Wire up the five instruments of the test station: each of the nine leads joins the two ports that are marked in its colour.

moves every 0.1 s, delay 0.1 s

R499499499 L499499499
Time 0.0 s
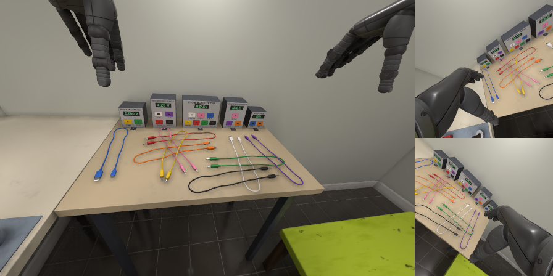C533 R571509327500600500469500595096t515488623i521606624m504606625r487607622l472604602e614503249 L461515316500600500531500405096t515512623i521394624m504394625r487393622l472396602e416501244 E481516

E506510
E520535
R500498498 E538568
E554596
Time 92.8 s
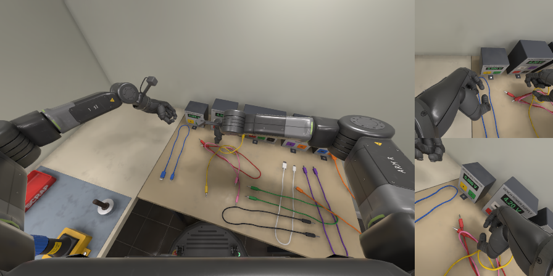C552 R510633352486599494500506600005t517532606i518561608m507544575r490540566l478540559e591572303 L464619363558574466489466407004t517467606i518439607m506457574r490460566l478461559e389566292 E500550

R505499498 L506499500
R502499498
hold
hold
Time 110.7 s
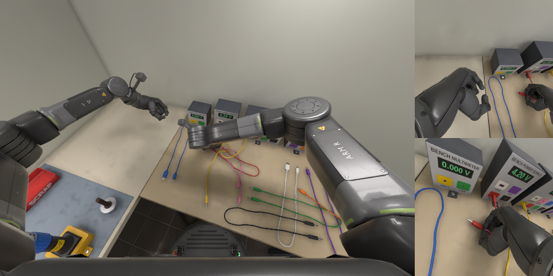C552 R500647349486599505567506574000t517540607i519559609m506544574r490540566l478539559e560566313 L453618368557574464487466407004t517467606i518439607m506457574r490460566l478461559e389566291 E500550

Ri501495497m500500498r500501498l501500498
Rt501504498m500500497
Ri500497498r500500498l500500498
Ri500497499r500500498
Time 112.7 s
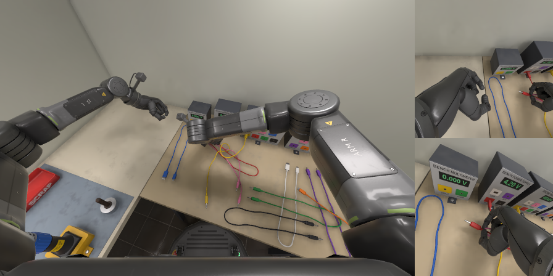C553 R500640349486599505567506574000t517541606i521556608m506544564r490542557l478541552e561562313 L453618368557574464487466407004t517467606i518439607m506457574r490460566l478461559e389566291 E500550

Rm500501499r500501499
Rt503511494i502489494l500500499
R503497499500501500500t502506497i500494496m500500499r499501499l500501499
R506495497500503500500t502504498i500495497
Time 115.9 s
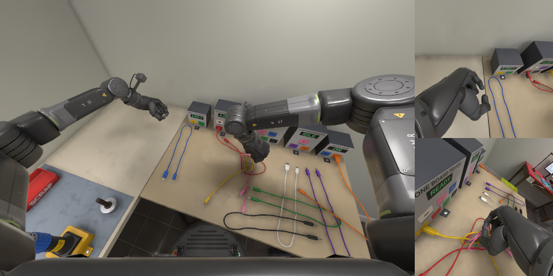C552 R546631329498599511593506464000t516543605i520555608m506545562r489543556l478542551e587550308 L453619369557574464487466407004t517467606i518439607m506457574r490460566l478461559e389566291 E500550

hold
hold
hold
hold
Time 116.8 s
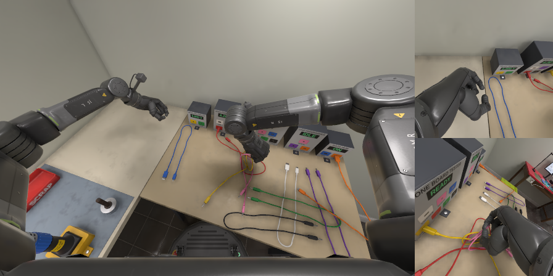C552 R546631329498599511593506464000t516542605i519555608m506545564r490543557l478541552e587550308 L453619369557574464487466407004t517467606i518439607m506457574r490460566l478461559e389566291 E500550

Rt502490502i499507500m500498507r501497508
R500497501500498500500t501491502i499506500m500500502l500499503
R498495503500494500500t500495501m500500502r500500504l500500502
R496494505500489500500t500499500i500501500m500500502l500500502
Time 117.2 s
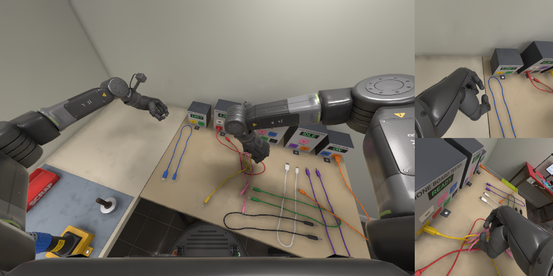C552 R546630330497599511594506467005t517532607i518562608m506543570r491540565l478540557e587549308 L453619369557574464487465407004t517467606i518439607m506457574r490460566l478461559e389566291 E500550

R494493507500486500500m500500502
R493493509501484500500m500500502
R492493509501482500500m500500502l500499501
R492495509501482500500
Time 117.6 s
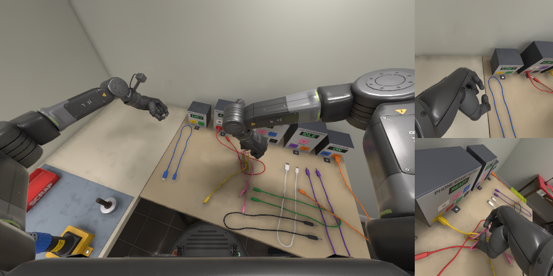C552 R543628333495599511599506486005t518532606i518562608m506543573r490540566l478540559e586547308 L453619369557574464487465407004t517467606i518439607m506457574r490460566l478461559e389566291 E500550

R492497509501482500500
R492500510501482500500l501500500
R493501510501482500500
R493503510501482500500
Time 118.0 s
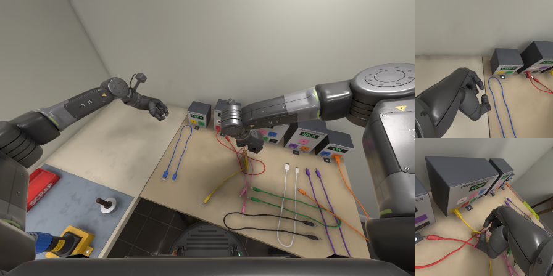C552 R539628337493599510599506513005t518532606i518562608m506543574r490540566l479539559e584545309 L453619369557574464487466407004t517467606i518439607m506457574r490460566l478461559e389566291 E500550

R493505510501482500500
R492507509501482500500
R492508509501482501500
R492509509501482501500
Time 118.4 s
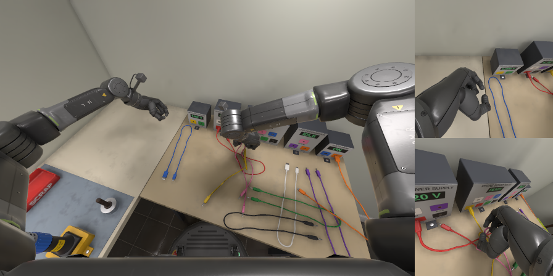C552 R536631341490599509592506539005t518532606i518562608m506543574r490540566l479539559e583545309 L453619369557574464487466407004t517467606i518439607m506457574r490460566l478461559e389566291 E500550

R493510510501483500500
R493510510501482500500
R493509510501482501500
R494508508501484501500
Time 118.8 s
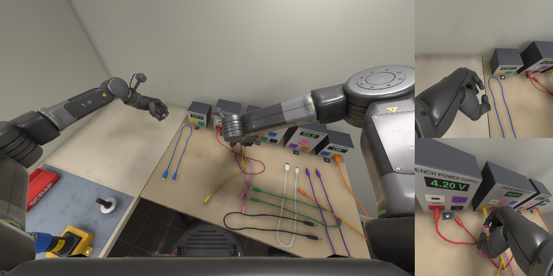C552 R532635346488599506577506564005t518532606i518562608m506543574r490540566l479539559e583547309 L453619369557574464487466407004t517467606i518439607m506457574r490460566l478461559e389566291 E500550

R494506507501487501500
R496504505501491501500
R498502503501494500500
R500500500500497500500
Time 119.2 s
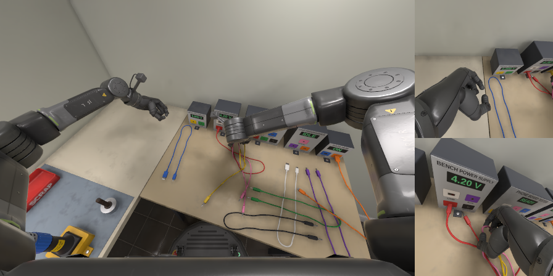C552 R530638349486599505567506574005t518532606i518562608m506543574r490540566l479539559e584547309 L453619369557574464487466407004t517467606i518439607m506457574r490460566l478461559e389566291 E500550

R500499499
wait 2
Rt500501500i500499500
Rt500505500i500495500
hold
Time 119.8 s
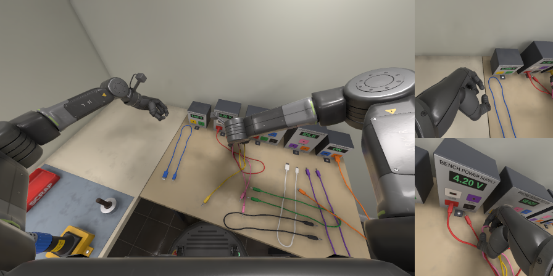C552 R530638349486599505566506575004t518533606i518562608m506543574r490540566l479539559e584547309 L453619369557574464487466407004t517467606i518439607m506457574r490460566l478461559e389566291 E500550

R500499499500499500500i501495500
R498499498500496500500i501495500e497496501
R495500497500493500500i501495500
R490500496500489500500t500502500i500495500
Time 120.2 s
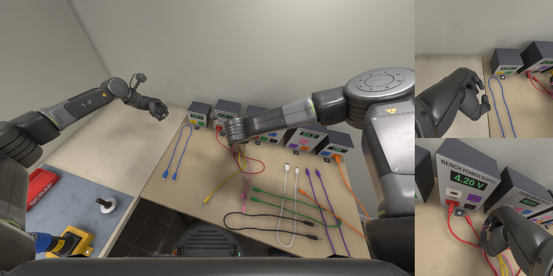C552 R529638349486599504563506577000t518537607i519555608m506543574r490540566l479539559e583546309 L453618368557574464487465407004t517467606i518439607m506457574r490460566l478461559e389566291 E500550

R487500496500485500500t500502500i500495499
R487501495501483500500t500504500i501495499
R487501494501483500500t500505499i501494498
R487502494500484501500t500505499i501495498
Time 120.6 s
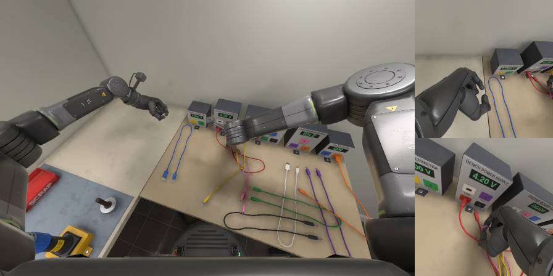C553 R523638347486599502545505589000t517538607i519552609m506543574r490540566l479539559e583545309 L453618368557574465487466407004t517467606i518439607m506457574r490460566l478461559e389566291 E500550

R487503494500484501500t501506496i501494495m500500499r500500499
R488505494500484500500t501511493i502489492m500500497r500500497l500500498
R489507493500483500500t502516489i503485488
R490509493500483500500m500500497r500500497l501500497e504509499
